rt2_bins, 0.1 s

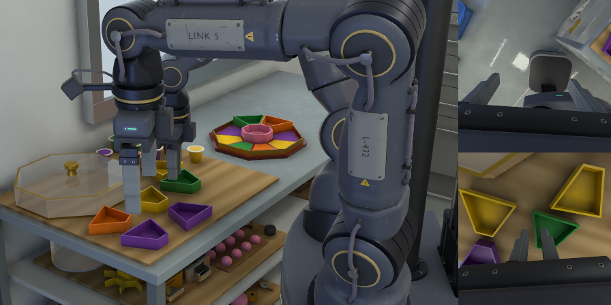R 414 -299 59, 0 0 -100, -14 -99 0, 19. L 386 199 265, 0 0 -100, 0 -100 0, 110. Base. Camera 202 1103 705, 6 -92 -39, -100 -7 2

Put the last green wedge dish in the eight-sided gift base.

0 128 128 128 128 128 128 211 128 128 128 128 128 128 0 128 128 128
